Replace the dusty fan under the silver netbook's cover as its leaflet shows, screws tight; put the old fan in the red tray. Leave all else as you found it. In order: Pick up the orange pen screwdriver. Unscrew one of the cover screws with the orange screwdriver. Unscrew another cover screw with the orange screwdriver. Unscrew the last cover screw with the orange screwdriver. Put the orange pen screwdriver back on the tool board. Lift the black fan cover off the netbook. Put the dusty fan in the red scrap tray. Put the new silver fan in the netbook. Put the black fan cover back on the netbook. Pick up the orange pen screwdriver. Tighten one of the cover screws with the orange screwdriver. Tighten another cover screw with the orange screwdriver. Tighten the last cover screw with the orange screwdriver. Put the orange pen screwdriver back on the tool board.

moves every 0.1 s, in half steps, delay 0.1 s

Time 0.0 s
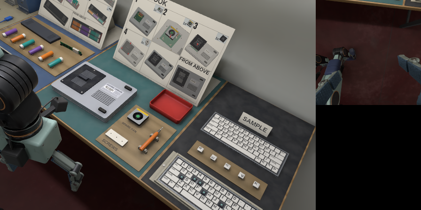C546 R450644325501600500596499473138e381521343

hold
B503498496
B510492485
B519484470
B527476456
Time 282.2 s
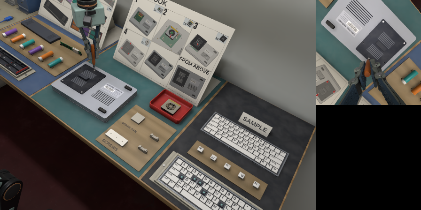C546 R454657458502600493405500469011e389548416

R503506500499612499500e489536521
R500496500500570497500
R499488499500516497500
R499488499500460500500
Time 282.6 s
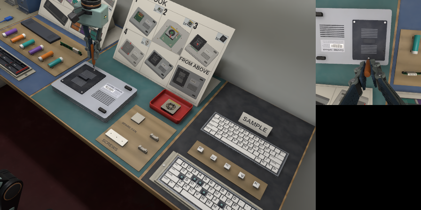C546 R454657458498600493405501531011e387554419

R500494500500416500500
R499498501500396500500
R497500500500392500500
R499500499501392501500
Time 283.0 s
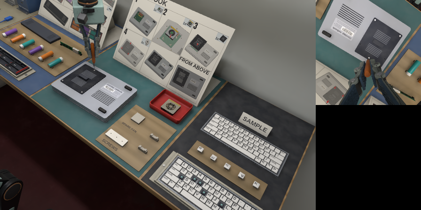C546 R454655458503600493405501468011e387549416

R499500499501392501500
R499500499501392501500
R496500498499394501500e518472475
R499500499499392501500
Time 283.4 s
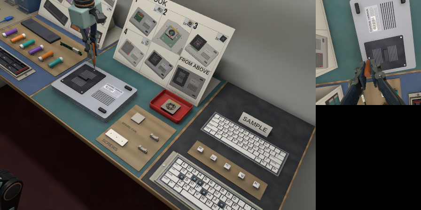C546 R454656457507600498458501409011e391542410

R500500497501392501500
R500500497501392501500
R500500497501392501500
R501500499500394503500
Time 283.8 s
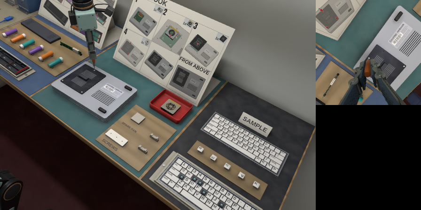C546 R453656457507600503538501408011e398536404

R503500497500392503500
R501500499501390501500e539494477
R501500499501392501500
R501500499500394500500
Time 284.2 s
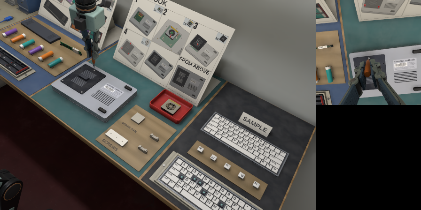C546 R454656456501600507594501465011e407534398

R503500500501400501500
R501500501501436501500
hold
hold
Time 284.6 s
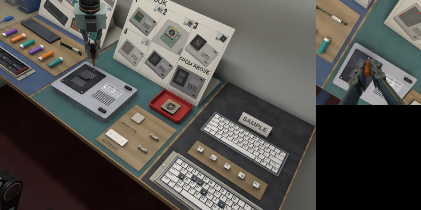C546 R454656457497600507597501522011e414534395

R499500499500500500500
hold
hold
R500504500499500499500
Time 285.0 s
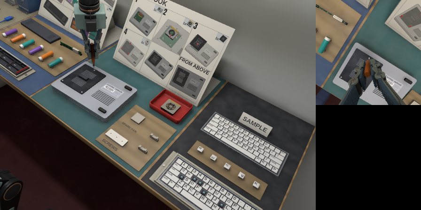C546 R454656456497600507597501523011e415534394

R500508500
R500510500
R500510500499500501500
R500510500
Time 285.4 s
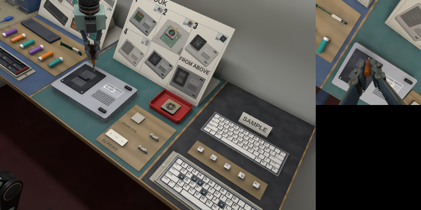C546 R454657456498600506597501523011e414535395

hold
hold
R500504497
R500500497501500499500
R500504497
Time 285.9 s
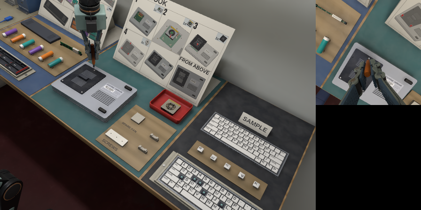C546 R454657457497600506597501523011e415535395

R500508500
hold
hold
R500508500499548501500
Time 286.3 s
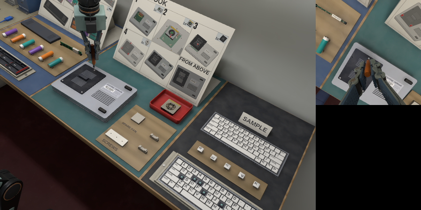C546 R454657456498600506597501523011e415535395

R499506501499598501500
R496506501499616499500
R496506501499618499500
R497506500499618499500
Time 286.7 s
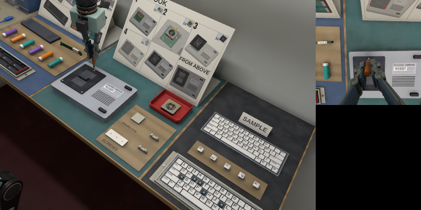C546 R454657456502600507590501455011e409534398

R499506501497618500500e449518536
R499506501499618501500
R499506501499618499500
R500506503499620499500
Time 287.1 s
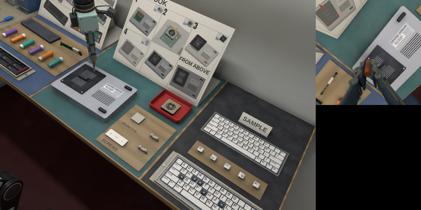C546 R454657457506600502523501403011e399537404

R500506503499618499500
R500506503500616497500
R500506503500620497500
R501506501499618499500
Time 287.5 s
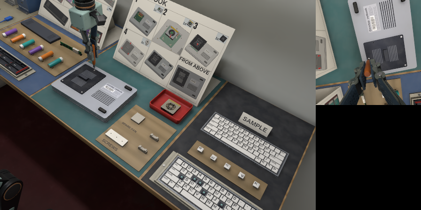C546 R454657457506600497439501421011e391543411

R503506503500618500500e479540530
R501506501500616497500
R501506501500610497500
R501506501499570499500
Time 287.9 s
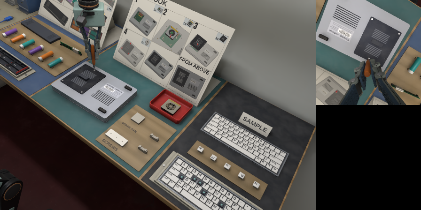C546 R454657457501600494400501496011e387550417

hold
hold
hold
R500494500
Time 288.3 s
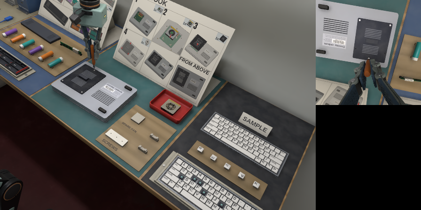C546 R454657457500600493401501517011e387553419

R504482496500496500500
R522472477500474500500
R544474454500448500500
R562484434501428501500
